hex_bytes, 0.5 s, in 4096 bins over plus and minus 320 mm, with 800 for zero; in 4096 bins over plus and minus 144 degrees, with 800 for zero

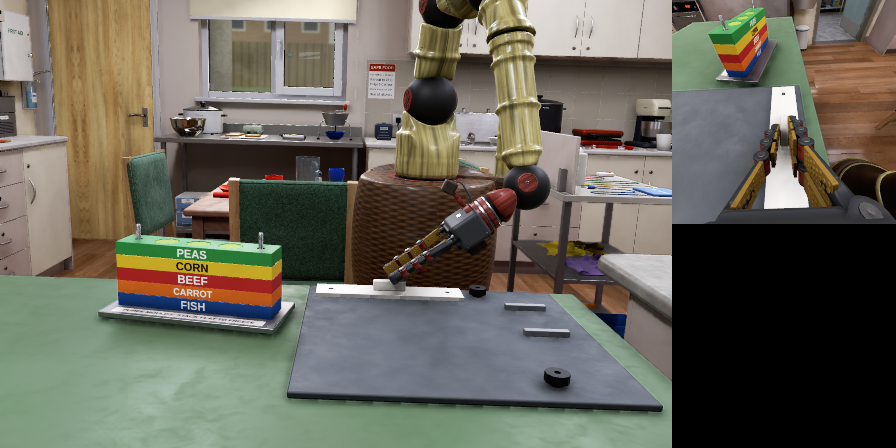R 124 311 1081, -80 60 1, 2 1 100, 13. Base. Camera 363, 1 20 98, 100 -3 0

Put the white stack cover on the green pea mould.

9AB7D67617F77FF807FFD800800800
